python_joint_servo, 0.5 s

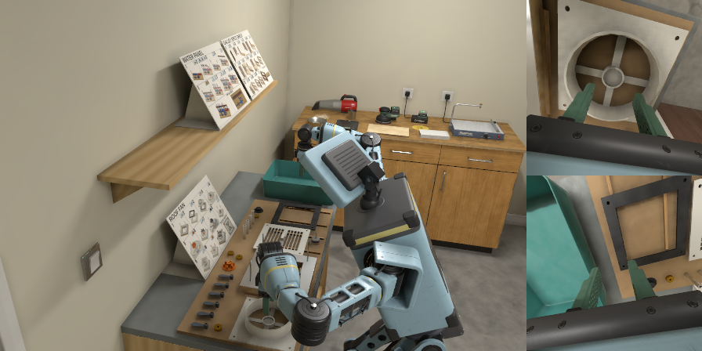R joints 29 113 -3 85 113 -91 0, 393 -621 219, 2 0 -100, 11 99 0, 40. L joints 121 55 -89 122 94 -93 61, 428 239 102, 1 1 -100, 9 100 1, 58. Torso joints 406. Base. Camera 264 1439 1141, 14 -90 -42, -99 -16 2
right.servo_j([0.514, 1.968, -0.060, 1.475, 1.972, -1.580, 0.002])
right.gripper.move(0.040)
left.servo_j([2.115, 0.959, -1.556, 2.121, 1.642, -1.617, 1.070])
left.gripper.move(0.058)
torso.move(0.406)
base.move(0.000, 0.000, 0.000)

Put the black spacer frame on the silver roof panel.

right.servo_j([0.692, 1.926, -0.230, 1.482, 1.934, -1.592, 0.006])
